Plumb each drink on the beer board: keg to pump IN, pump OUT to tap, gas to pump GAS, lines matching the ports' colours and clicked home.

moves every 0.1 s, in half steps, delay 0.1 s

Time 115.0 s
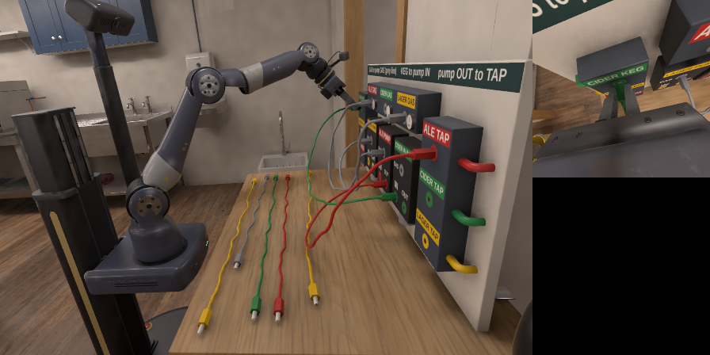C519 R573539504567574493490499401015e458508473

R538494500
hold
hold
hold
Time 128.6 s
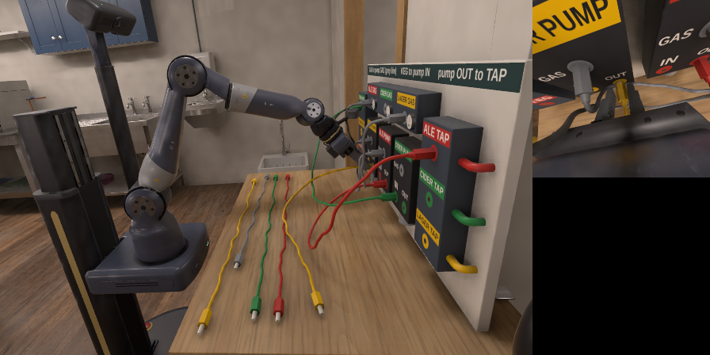C519 R568576462567574493491499400024e450500456

hold
hold
R498498500500500500476
hold
hold
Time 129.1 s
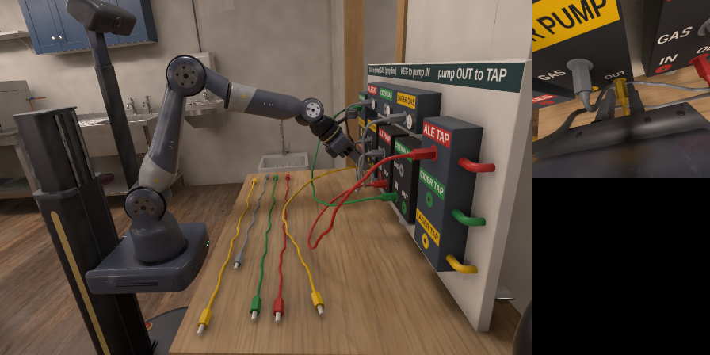C519 R568576462567574493491499400019e450500456

hold
R500498498
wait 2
R512498498
R522498496
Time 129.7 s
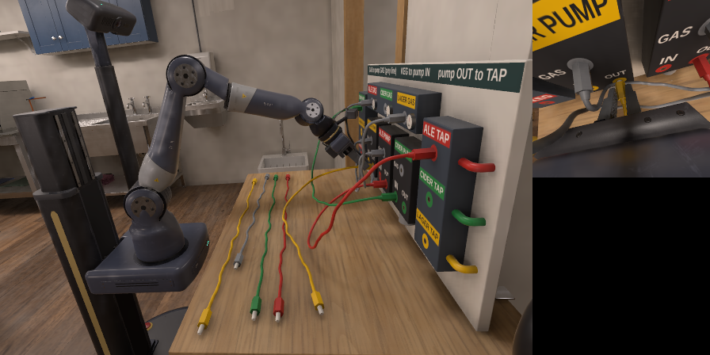C519 R568576462567574493491499400017e451500456

R534498496
R544498495
R544498495
R542498495
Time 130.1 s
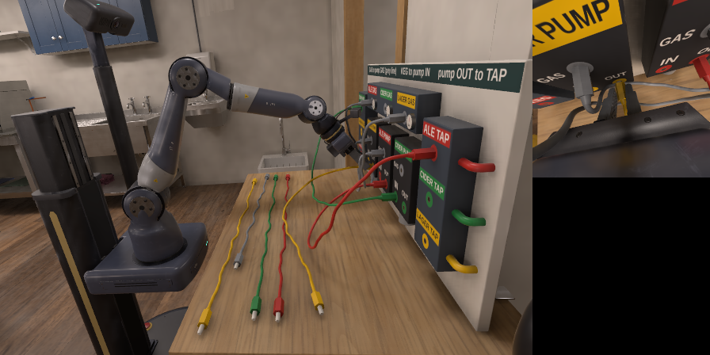C519 R569576462565576493491499400017e453501456

hold
hold
R528496497
R518496497
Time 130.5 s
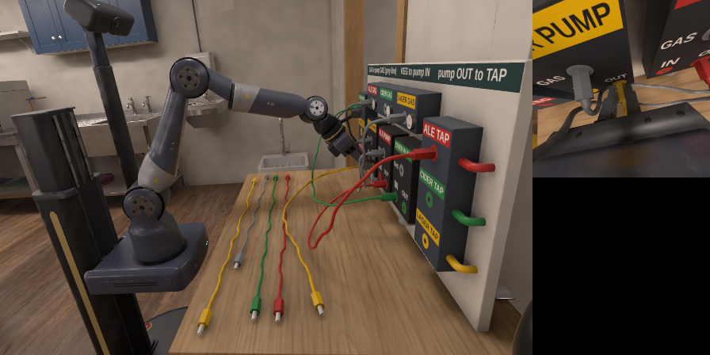C519 R569576462565576493492499400017e453501456

R510496498
R504496499
R502496500
hold
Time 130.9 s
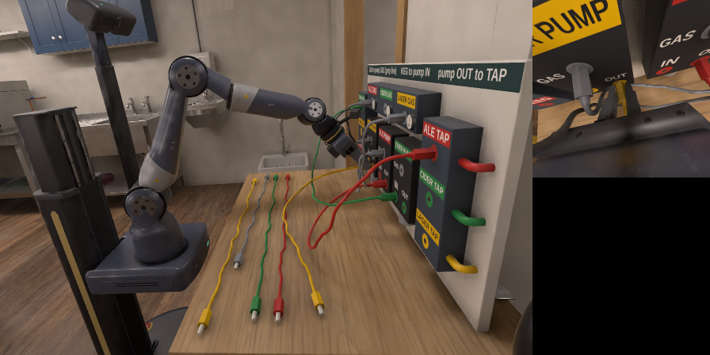C519 R569576462567574494491499400017e452500456

hold
R488498500
R470500501500500500500
R452500502
R442498504502502500500
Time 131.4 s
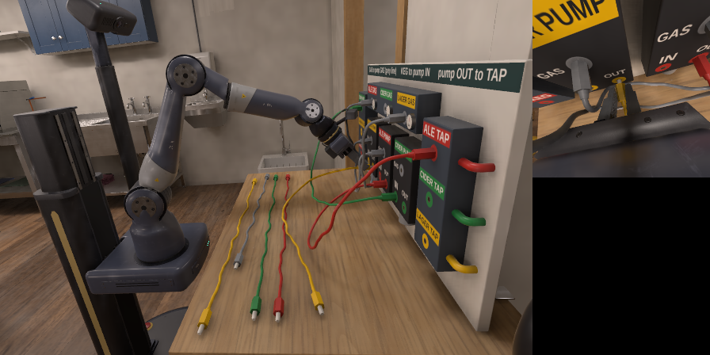C519 R565576463567574493491499400017e447498456

R440498504502502498500
R438500504500500498500
R446500505500500498500
R456498503502500498500
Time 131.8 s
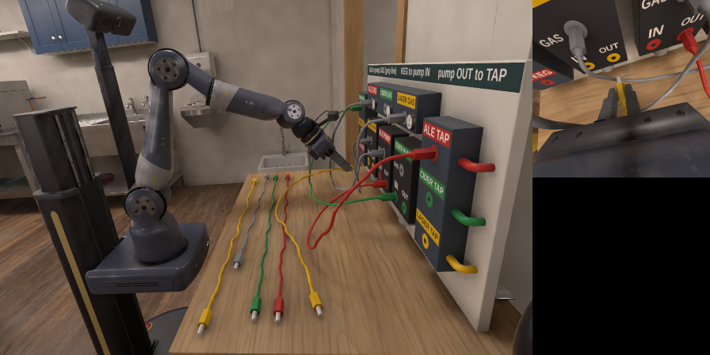C519 R552576464568573493491500400017e436494455

R474500500
R492500499
hold
hold
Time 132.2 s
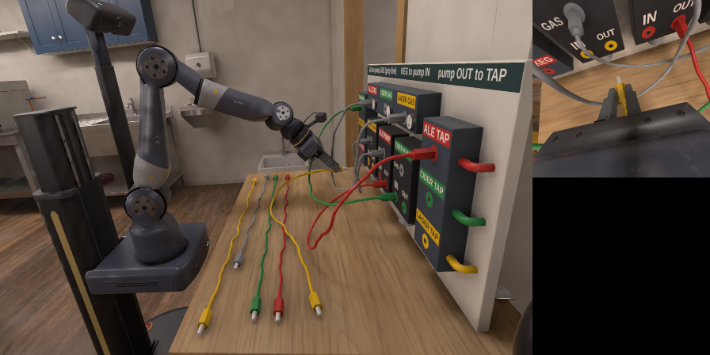C519 R547576464569572494491500400017e434493455

hold
hold
R508490485500500498500
R517482471
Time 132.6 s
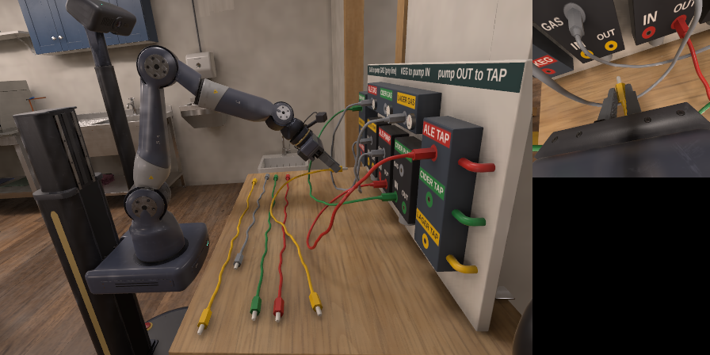C519 R548576464569572494491500400017e434493454

R527482467
R535484470
R543492479
R545498492498500502500
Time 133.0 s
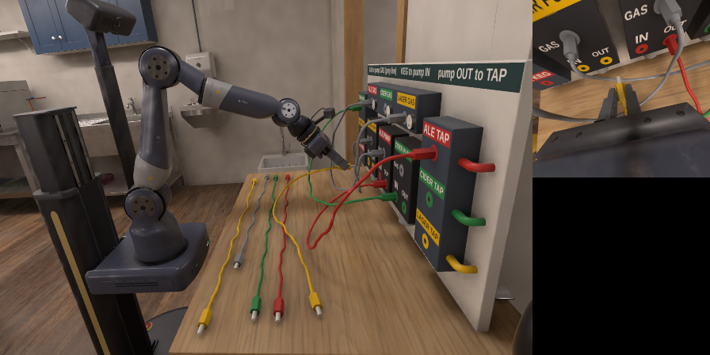C519 R555572457569572494491500400017e439494453

R536506508
R520512521
R508514525
R504512526
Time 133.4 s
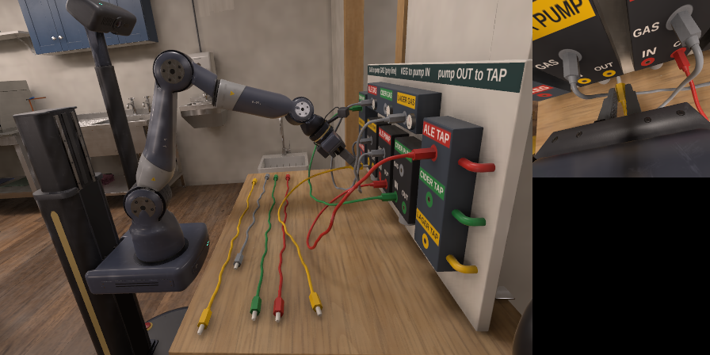C519 R561575460568573493491499400017e445497455

R501506516
hold
hold
hold
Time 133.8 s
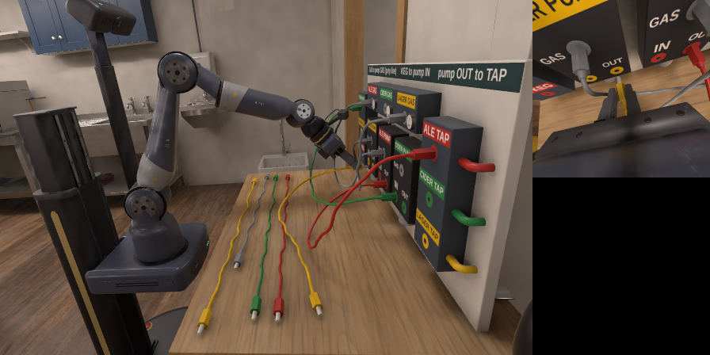C519 R562576463568573493491499400017e445497456

hold
R500500498
R512502498502500502500
R524502496
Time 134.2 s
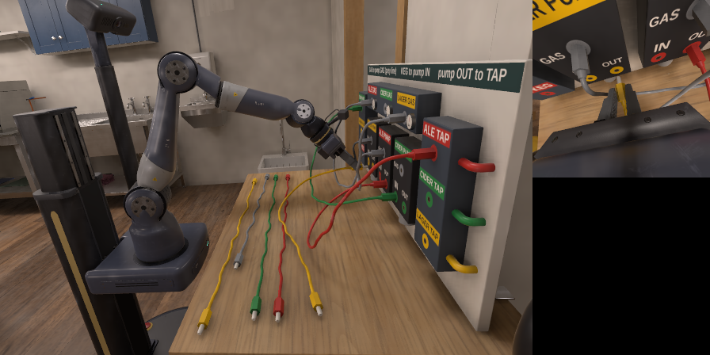C519 R562576463568573494491500400017e446498456

R530502495
R530502495
R532502495
R532500495
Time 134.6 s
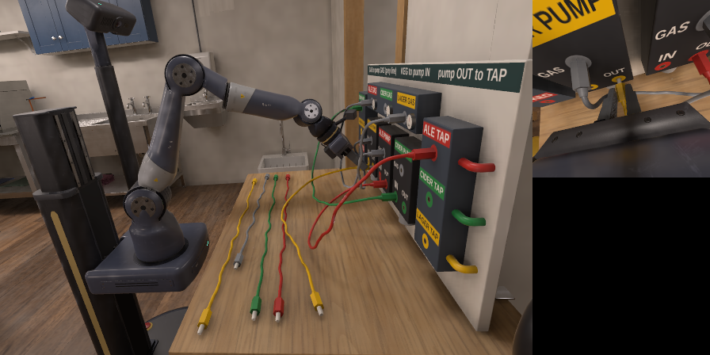C519 R568576462568574494491501400017e451500456

R524500496
R522500496
hold
hold
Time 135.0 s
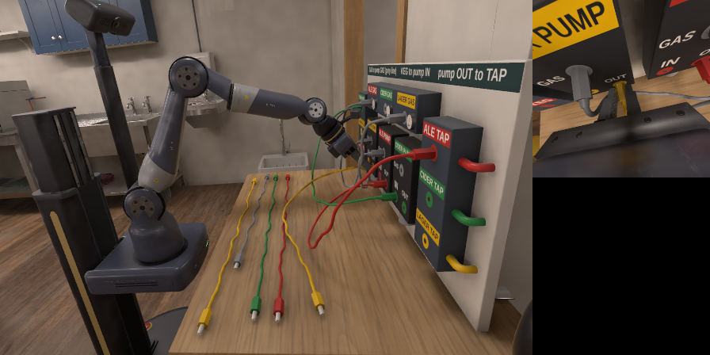C519 R569576462566575495491501400017e452501456

hold
R512500498
R506500497
R500500498
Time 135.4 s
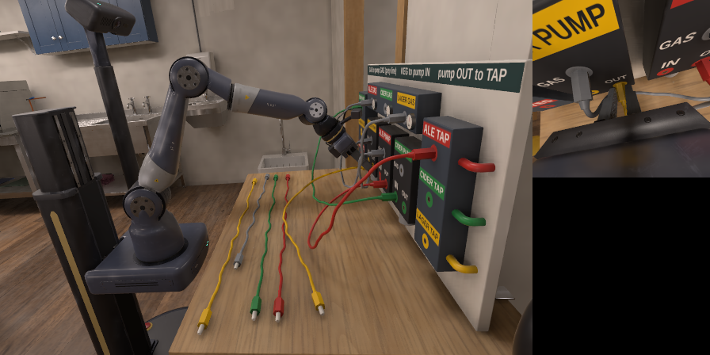C519 R569576462567574495491501400017e452501456

R493500497
hold
hold
R494500499498502502500
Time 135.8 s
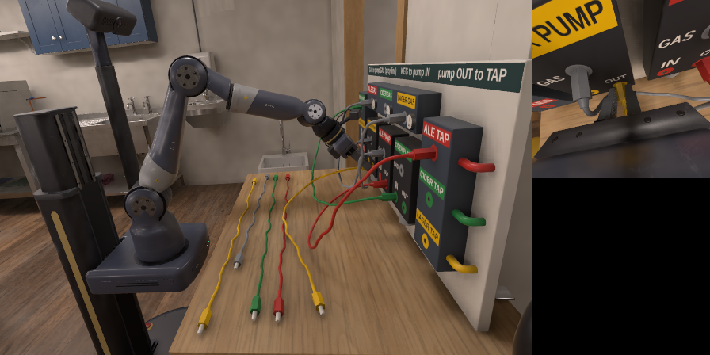C519 R569576462568573495491501400017e452500456

hold
hold
hold
R498498498500500500500
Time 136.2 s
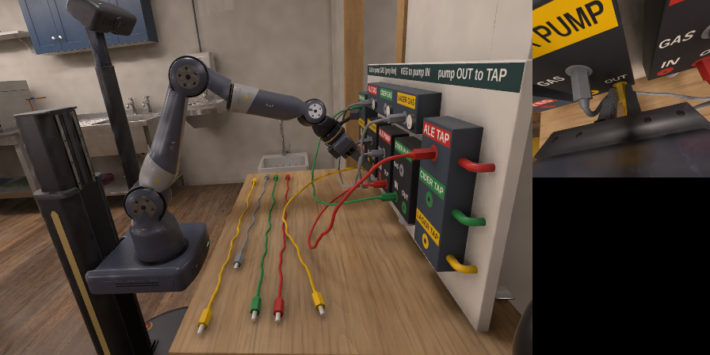C519 R569576462568573495491501400017e452500456

hold
hold
hold
R498498498500500500500
hold
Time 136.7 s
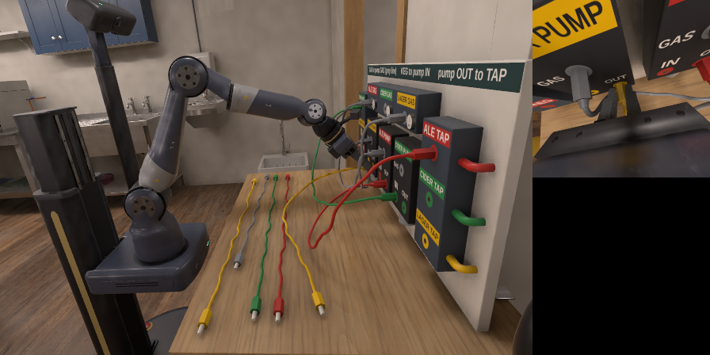C519 R569576462568573495491501400017e452500455

hold
hold
R498498500500500500510
R498498500500500500509
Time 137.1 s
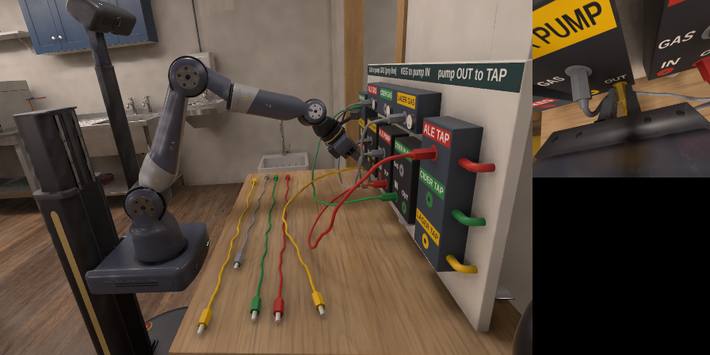C519 R569576462568574496492502400022e452500455

hold
hold
hold
R488498500496502501500
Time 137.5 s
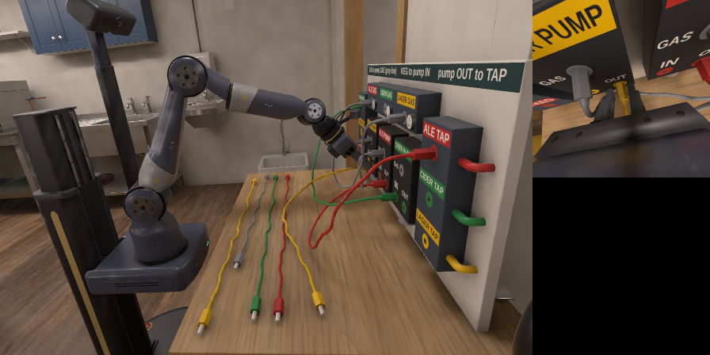C519 R569576462568574496492502400025e451500455

R468490501496504501505
R448472505498506500500
R434448505500508498500
R426432506500512498500
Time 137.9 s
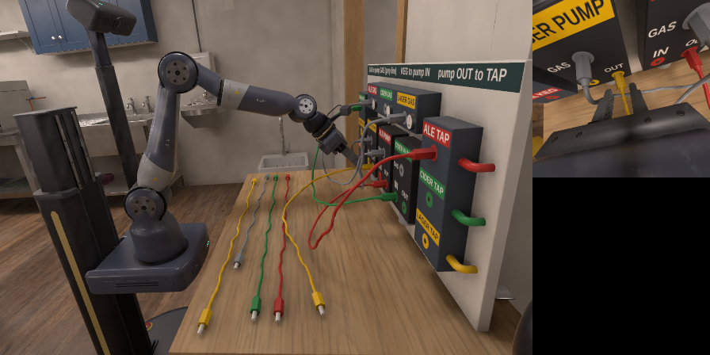C519 R559570463567573492488501401030e441496455

R424424507500514500500
R426424506498514500500
R424422505498516500500
R423422499500516498500
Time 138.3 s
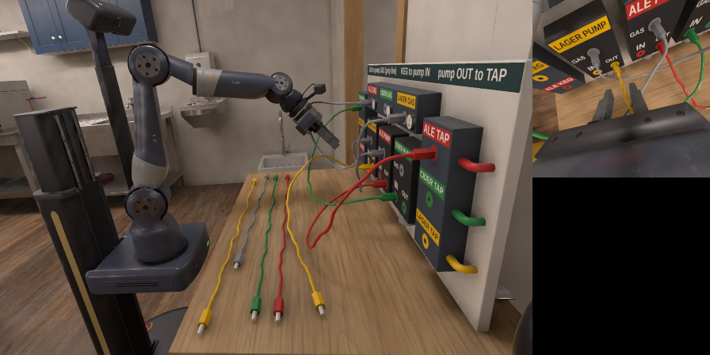C519 R541551465566573483475500403030e424490454

R422428485500518498500
R427442462500520500500
R435458438500520500500
R445478416498520500500
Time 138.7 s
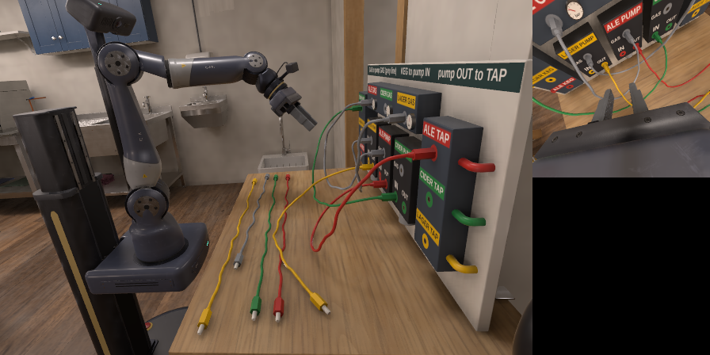C519 R526540455563572473461500408030e408489450

R457498404498518500500
R469510398500518500500
R475516397500516500500
R477520396498516500500
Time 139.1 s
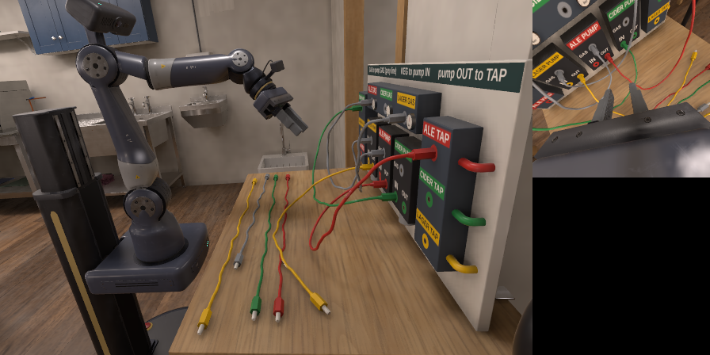C519 R519542435560572466451500413030e400489450

R477518398498516500500
R477518398498516500500
R476518394498516498500
R477520396500516498500
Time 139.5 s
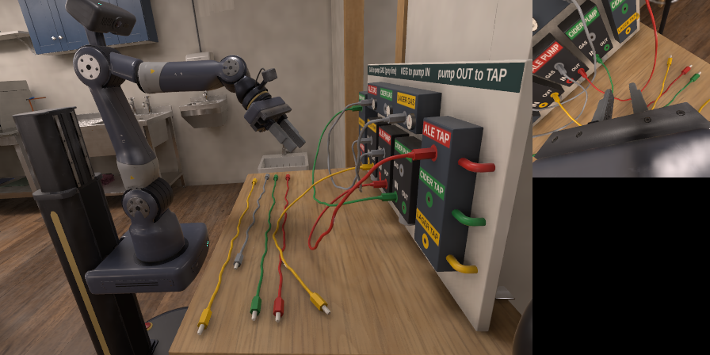C519 R514546412556572459441499419030e399489452

R479518398500516500500
R478520396498516500500
R477520400498516500500
R479530400498516500500
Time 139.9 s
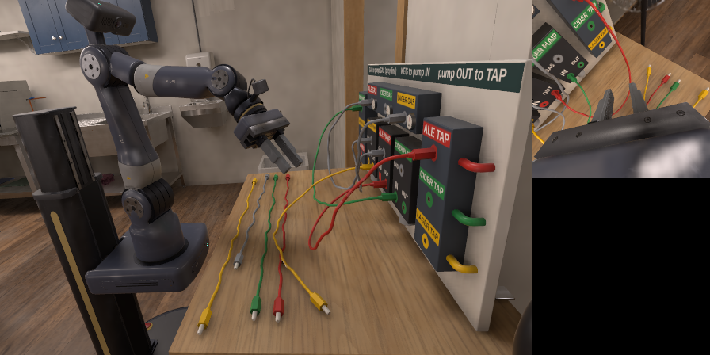C519 R509550390551572452432500427030e404489452

R484540403498518500500
R489558413498518500500
R498570425498518498500
R504584440498518498500
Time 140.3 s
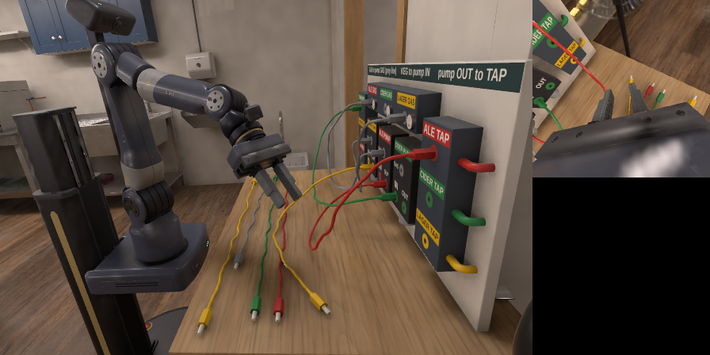C519 R507565369543571444422499438030e414489446

R510592454498518500500
R515594467500516500500
R516596475500516500500
R513578484498512500500
